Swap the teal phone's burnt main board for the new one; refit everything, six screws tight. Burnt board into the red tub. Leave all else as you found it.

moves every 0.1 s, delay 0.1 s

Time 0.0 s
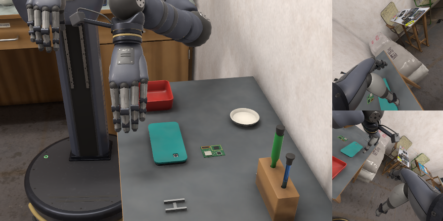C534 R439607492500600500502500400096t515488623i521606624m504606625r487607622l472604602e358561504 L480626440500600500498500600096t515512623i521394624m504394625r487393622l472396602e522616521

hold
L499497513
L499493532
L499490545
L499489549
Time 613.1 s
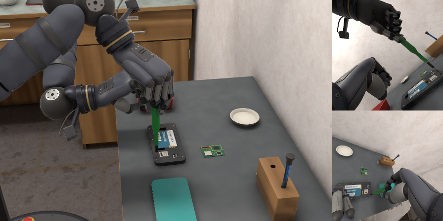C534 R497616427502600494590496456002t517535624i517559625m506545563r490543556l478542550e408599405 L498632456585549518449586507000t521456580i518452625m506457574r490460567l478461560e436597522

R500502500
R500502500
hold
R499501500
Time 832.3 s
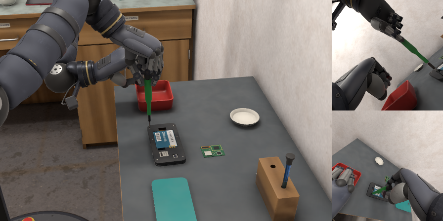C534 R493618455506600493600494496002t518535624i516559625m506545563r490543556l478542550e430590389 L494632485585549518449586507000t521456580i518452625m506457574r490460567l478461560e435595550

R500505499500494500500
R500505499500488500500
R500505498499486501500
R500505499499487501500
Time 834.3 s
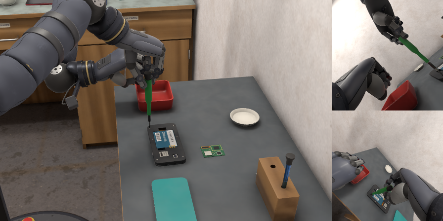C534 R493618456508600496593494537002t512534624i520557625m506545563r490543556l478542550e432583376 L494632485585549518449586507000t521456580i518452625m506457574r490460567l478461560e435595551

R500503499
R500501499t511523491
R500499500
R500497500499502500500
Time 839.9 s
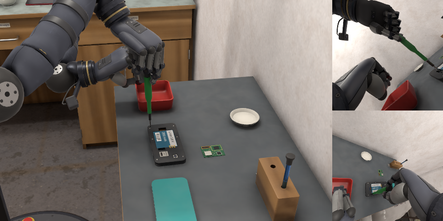C534 R493616456501600491590495456003t514534624i516558625m506545563r490543556l478542550e431595405 L494632485585549518449586507000t521456580i518452625m506457574r490460567l478461560e435595551

hold
hold
hold
Rt503519494
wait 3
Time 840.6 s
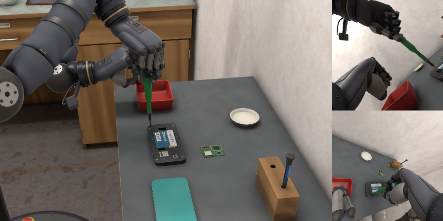C534 R493616456501600491590495456003t514534624i516558625m506545563r490543556l478542550e431595405 L494632485585549518449586507000t521456580i518452625m506457574r490460567l478461560e435595551

hold
Rt504519493
hold
hold
hold
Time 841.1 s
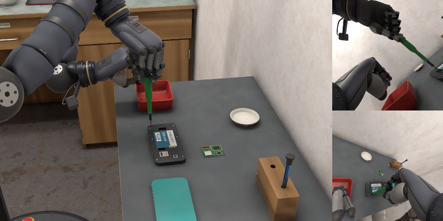C534 R493616456501600491590495456003t515534624i516559625m506545563r490543556l478542550e431595405 L494632485585549518449586507000t521456580i518452625m506457574r490460567l478461560e435595551

hold
hold
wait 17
R500501500501500501500
R501501501501500503500e504498500
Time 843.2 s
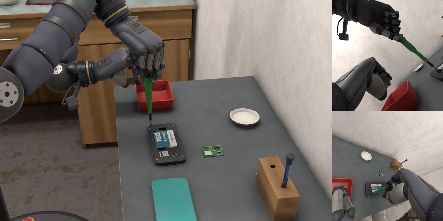C534 R493616456501600491590495456003t515534624i516559625m506545563r490543556l478542550e431595405 L494632485585549518449586507000t521456580i518452625m506457574r490460567l478461560e435595551

R501501501
R501501500
hold
hold
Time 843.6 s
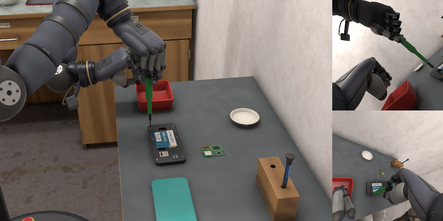C534 R493617456499600492590497456003t515534624i516559625m506545563r490543556l478542550e432594405 L494632485585549518449586507000t521456580i518452625m506457574r490460567l478461560e435595550

hold
R499500500
R499501500
R499502500
hold
R499501500t504519493i503483493
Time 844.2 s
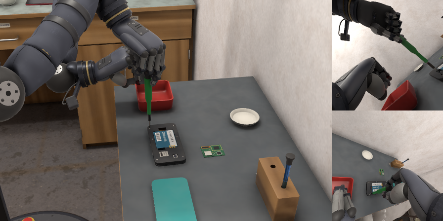C534 R493617456499600492590497456003t515534624i516559625m506545563r490543556l478542550e432594405 L494632485585549518449586507000t521456580i518452625m506457574r490460567l478461560e435595550

R500501500
hold
hold
R500499500
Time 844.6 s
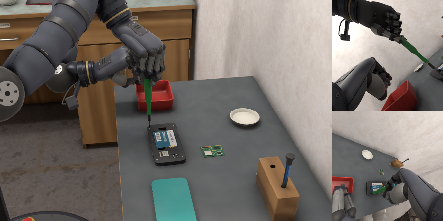C534 R493618456499600492590497456003t516534624i516559625m506545563r490543556l478542550e432594405 L494632485585549518449586507000t521456580i518452625m506457574r490460567l478461560e435595550

R500497500
hold
R500500500
R500502500
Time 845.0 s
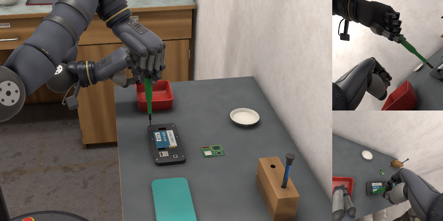C534 R493617456499600492590497456003t517534624i516559625m506545563r490543556l478542550e432594405 L494632485585549518449586507000t521456580i518452625m506457574r490460567l478461560e435595550

hold
R500502499t501519493
hold
R499501500
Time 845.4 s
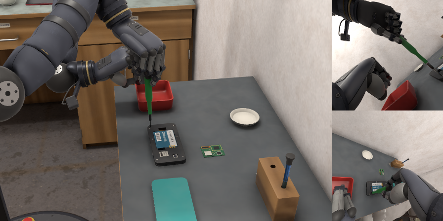C534 R493617456499600492590497456003t517534624i516559625m506545563r490543556l478542550e431594405 L494632485585549518449586507000t521456580i518452625m506457574r490460567l478461560e435595550

hold
hold
hold
R500499500
R500497500
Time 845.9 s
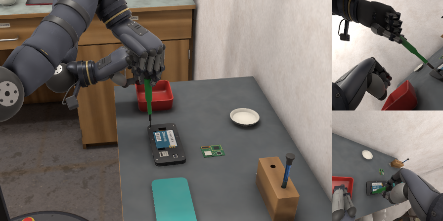C534 R493617456499600492590497456002t516534624i516559625m506545563r490543556l478542550e431594405 L494632485585549518449586507000t521456580i518452625m506457574r490460567l478461560e435595550

hold
hold
hold
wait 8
Rt500519493
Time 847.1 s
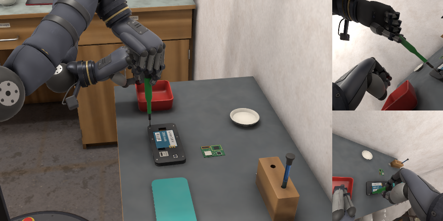C534 R493617456499600492590497456003t516534624i516559625m506545563r490543556l478542550e432594405 L494632485585549518449586507000t521456580i518452625m506457574r490460567l478461560e435595550

hold
hold
R501499500499501501500
hold
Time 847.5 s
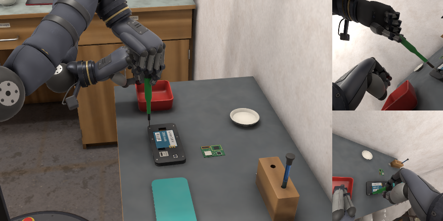C534 R493617456499600491590497456002t515535624i516559625m506545563r490543556l478542550e432594405 L494632485585549518449586507000t521456580i518452625m506457574r490460567l478461560e435595550

R501500500500500501500
hold
hold
hold
hold
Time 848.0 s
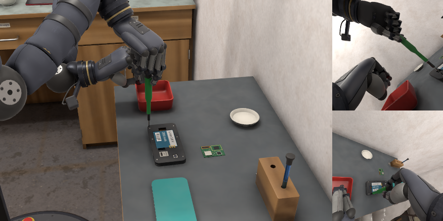C534 R493617456497600491590498456002t515535624i516559625m506545563r490543556l478542550e432594405 L494632485585549518449586507000t521456580i518452625m506457574r490460567l478461560e435595550

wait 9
R499500501500500499500
R499500501499500498500
hold
hold
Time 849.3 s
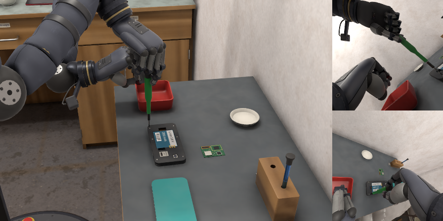C534 R493617456499600490590497456002t515535624i516559625m506545563r490543556l478542550e432594405 L494632485585549518449586507000t521456580i518452625m506457574r490460567l478461560e435595550

hold
R501501500
hold
R500502501
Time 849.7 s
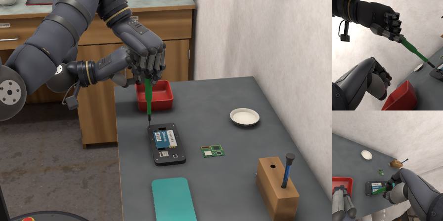C534 R493617456499600490590496456002t515535624i516559625m506545563r490543556l478542550e432594405 L494632485585549518449586507000t521456580i518452625m506457574r490460567l478461560e435595550

hold
R500502500t503519493
hold
hold
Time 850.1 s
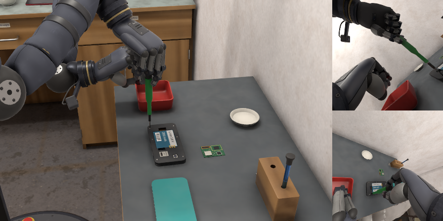C534 R493618456499600490590496456002t515535624i516559625m506545563r490543556l478542550e432594406 L494632485585549518449586507000t521456580i518452625m506457574r490460567l478461560e435595550

hold
R499499500
R499497500
R500498500
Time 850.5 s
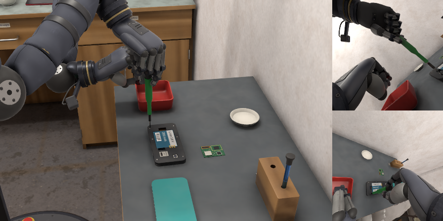C534 R493617456499600490590497456002t516535624i516559625m506545563r490543556l478542550e432594406 L494632485585549518449586507000t521456580i518452625m506457574r490460567l478461560e435595550

R500500500
R500502500
R500502500
R500502500
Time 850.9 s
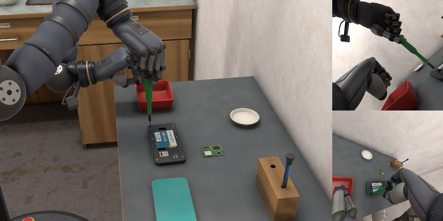C534 R493617456499600490590496456002t516535624i516559625m506545563r490543556l478542550e432594406 L494632485585549518449586507000t521456580i518452625m506457574r490460567l478461560e435595550

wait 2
R500499500
R500497500
R500497500
hold
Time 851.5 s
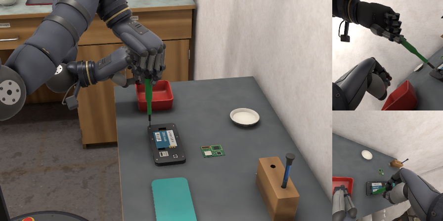C534 R493617456499600490590496456002t516535624i516559625m506545563r490543556l478542550e432594406 L494632485585549518449586507000t521456580i518452625m506457574r490460567l478461560e435595550

hold
hold
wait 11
R499501499
R499502499
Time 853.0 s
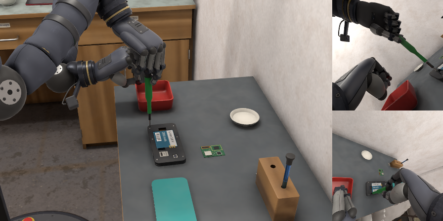C534 R493617456499600490590496456002t516535624i516559625m506545563r490543556l478542550e432594406 L494632485585549518449586507000t521456580i518452625m506457574r490460567l478461560e435595550

R500503500
hold
R500501500
hold
hold
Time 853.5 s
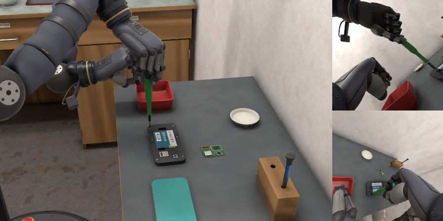C534 R493618456499600490590496456002t516535624i516559625m506545563r490543556l478542550e432594406 L494632485585549518449586507000t521456580i518452625m506457574r490460567l478461560e435595550

R500499500
R500497500
hold
R500500500
R499502500
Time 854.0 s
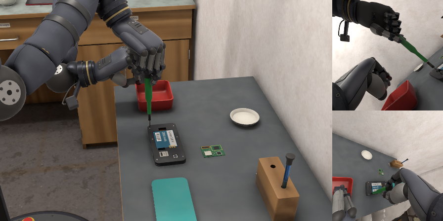C534 R493617456499600490590497456002t516535624i516559625m506545563r490543556l478542550e432594406 L494632485585549518449586507000t521456580i518452625m506457574r490460567l478461560e435595550

R499502500
R500501500
R500501500
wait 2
R500499500
R500497500
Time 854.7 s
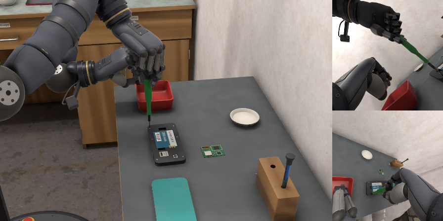C534 R493618456499600490590496456002t516535624i516559625m506545563r490543556l478542550e431594406 L494632485585549518449586507000t521456580i518452625m506457574r490460567l478461560e435595550

hold
R500500500
R500502500
R500502500
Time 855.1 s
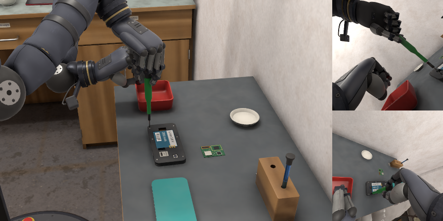C534 R493617456499600490590497456002t516535624i516559625m506545563r490543556l478542550e431595406 L494632485585549518449586507000t521456580i518452625m506457574r490460567l478461560e435595550

R500502500
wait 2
R500502500
hold
R500503500
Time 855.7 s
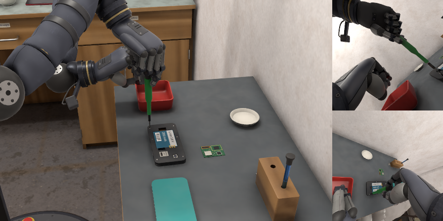C534 R493618456499600490590496456002t516535624i516559625m506545563r490543556l478542550e431595406 L494632485585549518449586507000t521456580i518452625m506457574r490460567l478461560e435595550

R499503500500499500500
R499503499500493500500e501498488
R499503499500485500500
R500503498500477501500t501519493
R499503499500470501500
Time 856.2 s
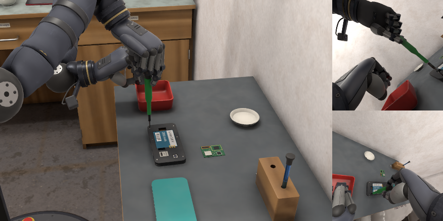C534 R493618456501600490594496465002t516535624i516559625m506545563r490543556l478542550e432594401 L494632485585549518449586507000t521456580i518452625m506457574r490460567l478461560e435595550

R499503499500466500500
R499503499500466500500e503482458
R499503499500466501500
R500503499500466501500
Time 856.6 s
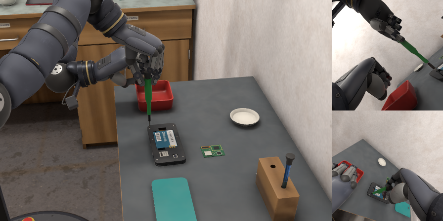C534 R493618456505599491599496511002t515535624i516559625m506545563r490543556l478542550e432588386 L494632485585549518449586507000t521456580i518452625m506457574r490460567l478461560e435595551

R500503499501466501500
R499503498501467501500
R500503498500472500500
R500503499500480500500
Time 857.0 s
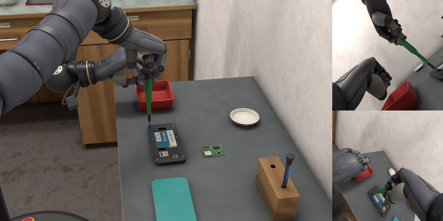C534 R493618456508600495579497561002t515535624i516559625m506545563r490543556l478542550e436576370 L494632485585549518449586507000t521456580i518452625m506457574r490460567l478461560e435595551

R500503499501489500500
hold
hold
hold
